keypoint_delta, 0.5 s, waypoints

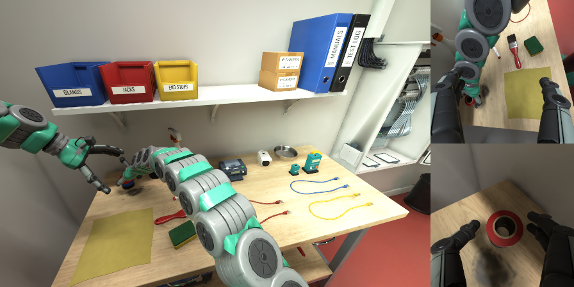R -463 580 672, -67 64 37, 39 -13 91, 82, tips 0 -48 146, 12 51 146, -12 51 147. L -344 354 450, 52 79 33, 14 30 -94, 126, tips 0 75 145, 12 -74 147, -12 -74 147. Camera 637, 0 49 87, 100 0 0

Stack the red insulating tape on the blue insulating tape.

R526480486502499504499500496t500499500i500497500m500497499 L500500500
